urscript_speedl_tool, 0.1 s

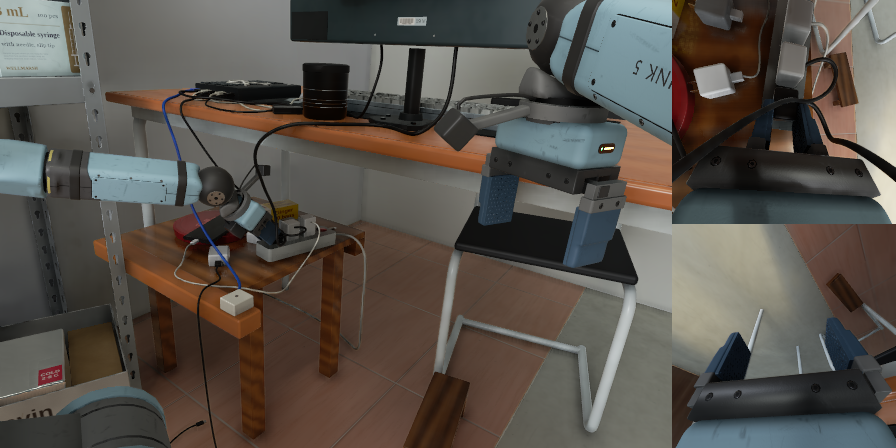R 196 150 401, 0 100 0, -43 0 90, 94. L -135 378 922, 51 72 47, 68 0 -73, 26. Camera 444, 1 36 93, 100 -4 0

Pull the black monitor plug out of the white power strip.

speedl(in_tool([-0.001, 0.000, 0.000, 0.00, 0.00, 0.00]), a=5) # right
rq_move(0) # right
speedl(in_tool([-0.020, 0.002, -0.003, -0.01, 0.88, 0.02]), a=5) # left
rq_move(255) # left
